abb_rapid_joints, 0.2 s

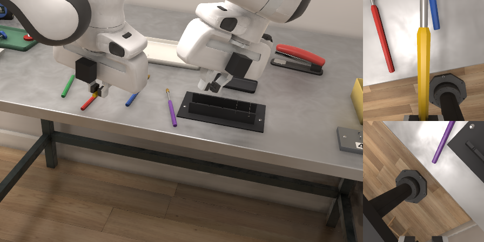R joints -14 32 37 99 2 64 -29, 642 -121 133, -26 27 -93, 69 -61 -38, 16. L joints -20 34 51 112 -40 52 42, 613 102 85, 4 8 -100, -16 -98 -8, 8. Camera -57 -245 516, 81 20 -56, 29 -95 8
T_ROB_R: MoveAbsJ [-14.0,31.8,36.6,98.9,1.9,64.1,-29.4], vmax, fine, tool0;
T_ROB_R: g_MoveTo 16.3;
T_ROB_L: MoveAbsJ [-20.4,33.9,50.5,111.7,-39.8,52.3,42.4], vmax, fine, tool0;
T_ROB_L: g_MoveTo 7.9;

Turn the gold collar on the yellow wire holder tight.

T_ROB_R: MoveAbsJ [-13.1,30.0,33.9,102.5,0.5,56.2,-23.1], vmax, fine, tool0;
T_ROB_L: MoveAbsJ [-18.4,39.2,46.4,106.5,-39.6,50.8,47.6], vmax, fine, tool0;
T_ROB_L: g_MoveTo 0.0;
